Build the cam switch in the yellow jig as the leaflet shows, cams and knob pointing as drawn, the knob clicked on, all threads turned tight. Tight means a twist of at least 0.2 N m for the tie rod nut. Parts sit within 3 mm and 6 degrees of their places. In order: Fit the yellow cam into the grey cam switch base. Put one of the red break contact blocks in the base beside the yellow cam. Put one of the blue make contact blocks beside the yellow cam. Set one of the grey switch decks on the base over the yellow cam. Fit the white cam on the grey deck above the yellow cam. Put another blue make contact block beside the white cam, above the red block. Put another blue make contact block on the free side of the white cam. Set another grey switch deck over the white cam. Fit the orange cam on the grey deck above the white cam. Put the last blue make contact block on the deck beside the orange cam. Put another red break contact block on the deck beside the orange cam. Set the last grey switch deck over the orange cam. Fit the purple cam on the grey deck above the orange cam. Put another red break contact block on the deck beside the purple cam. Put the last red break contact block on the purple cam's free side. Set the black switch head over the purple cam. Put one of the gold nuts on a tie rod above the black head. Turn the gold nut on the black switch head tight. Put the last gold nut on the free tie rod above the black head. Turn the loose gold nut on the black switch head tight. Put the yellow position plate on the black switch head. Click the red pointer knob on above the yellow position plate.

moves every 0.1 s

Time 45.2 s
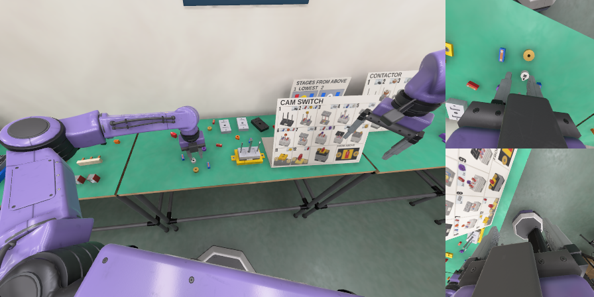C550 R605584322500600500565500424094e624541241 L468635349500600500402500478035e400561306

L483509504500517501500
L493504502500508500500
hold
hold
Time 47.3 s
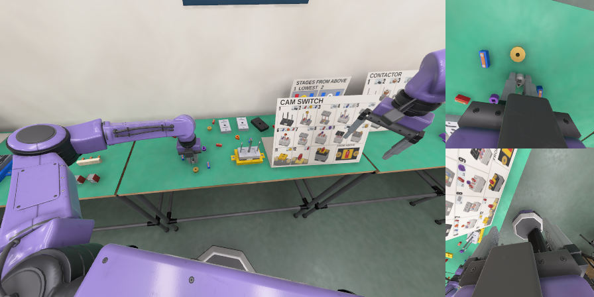C550 R605584322500600500565500424094e624541241 L464645350500600500401500490020e397566305

L500488500
L501476500
L506468499500497500500
L513467496500492500500e505486501
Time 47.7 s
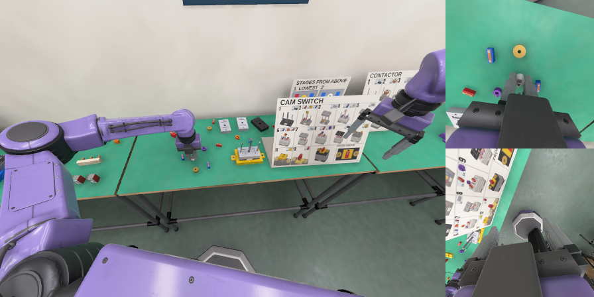C550 R605584322500600500565500424094e624541241 L466637350500600500401500488020e397563305

L522471494500483500500e512485505
L528475493500473500500e518483508
L532480492500461500500e523479509
L534482492500452500500e527476509
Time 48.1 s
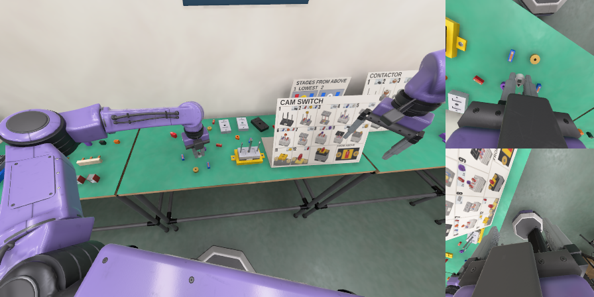C550 R605584322500600500565500424094e624541241 L473630348500600501408500462020e402557307

L535484492500446500500e530474508
L535484493499443500500e532473506
L536485494500442500500e534473505
L536485496500442500500e536473503
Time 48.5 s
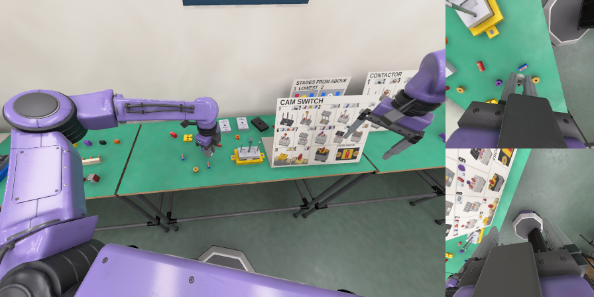C550 R605584322500600500565500424094e624541241 L487624345500600500458500409020e413548309

L536485498500441500500e538473501
L536484500500441499500e540474498
L536484502500441499500e542475496
L536485504500442500500e543478495
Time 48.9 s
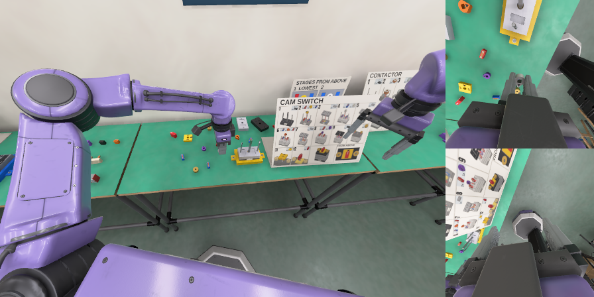C550 R605584322500600500565500424094e624541241 L500618345500600500526500403020e427539309

L536485507500442500500e544481494
L535485509500442500500e545484492
L534485512501441500500e545487491
L534485513501442500500e545492490
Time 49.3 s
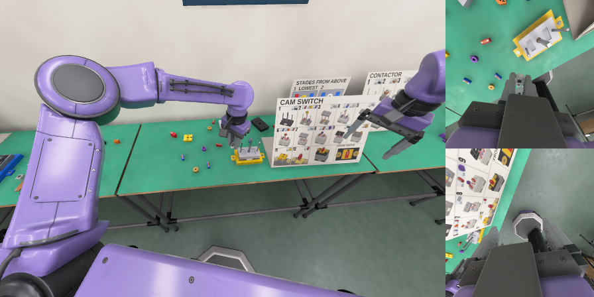C550 R605584322500600500565500424094e624541241 L512613348499600500582500443020e442533306

L534486515501444499500e544497491
L534487515500449499500e543503492
L534490516500458499500e542510496
L533495515500468500500
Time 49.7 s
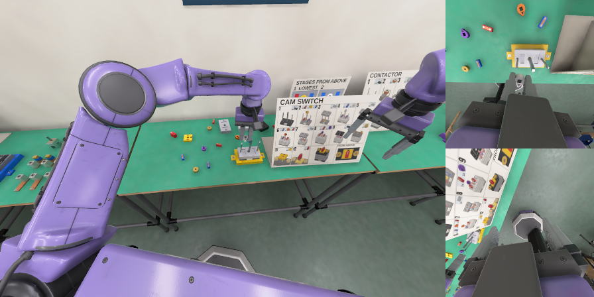C550 R605584322500600500565500424094e624541241 L523609354500600499600500497020e458533304

L526504512501480500500
L517510508501489500500
L508510504
hold
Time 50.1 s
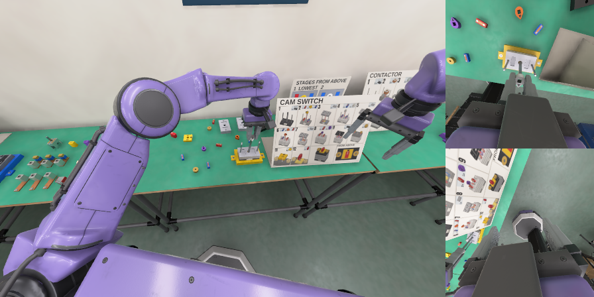C550 R605584322500600500565500424094e623541241 L529611356500600500599501511020e466539304

hold
hold
hold
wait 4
L500501500
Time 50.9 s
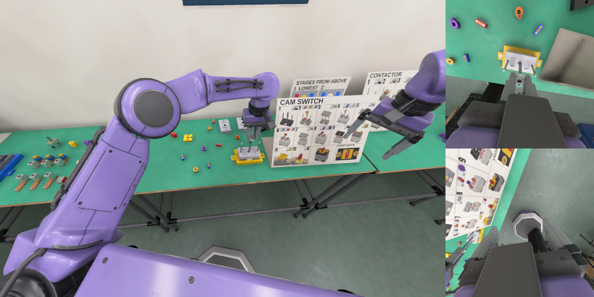C550 R605584322500600500565500424094e624541241 L529612356500600500599500511020e466539304

L501503500
L501504500500501500500
L500504500
L500504500
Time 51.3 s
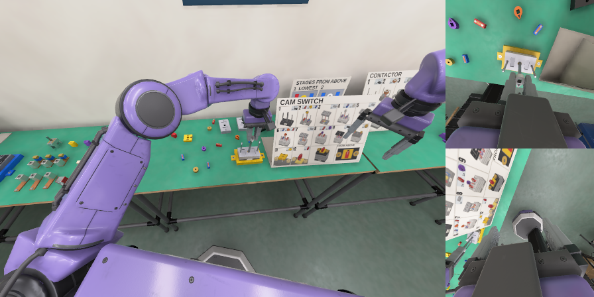C550 R605584322500600500565500424094e624541241 L529613356500600500600500510020e467539304

L500505500
L500504500
hold
hold
hold
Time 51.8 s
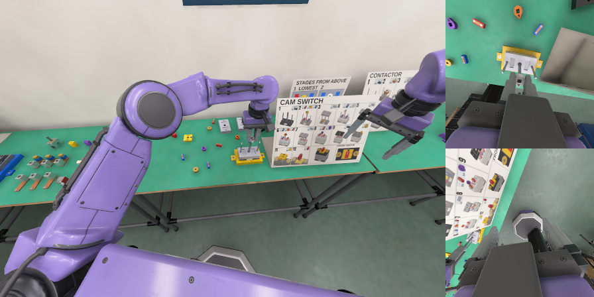C550 R605584322500600500565500424094e624541241 L529614356500600500600500510020e467540304

L499509500
L500519500
L500530500
L500535500
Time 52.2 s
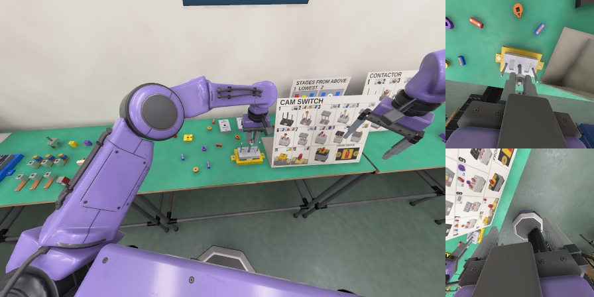C550 R605584322500600500565500424094e624541241 L530619357500600500600500510020e467542305

L499536500
L499533500
L500526500
L500518500
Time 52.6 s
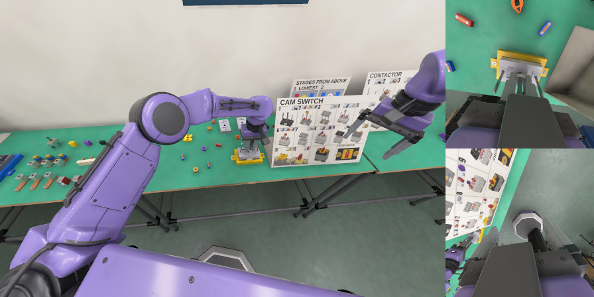C550 R605584322500600500565500424094e624541241 L529631356500600500600500510020e469547307

L500510500
Le498504503
hold
hold
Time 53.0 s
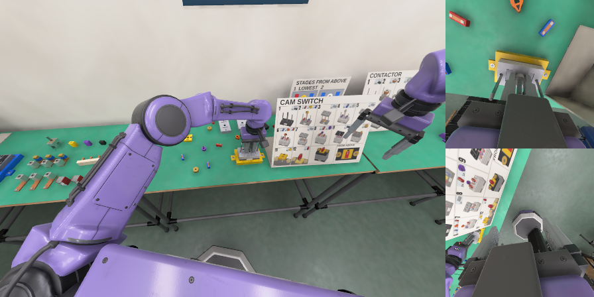C550 R605584322500600500565500424094e624541241 L529634356500600500600500510020e469548307

hold
hold
L500500500500500500510
hold
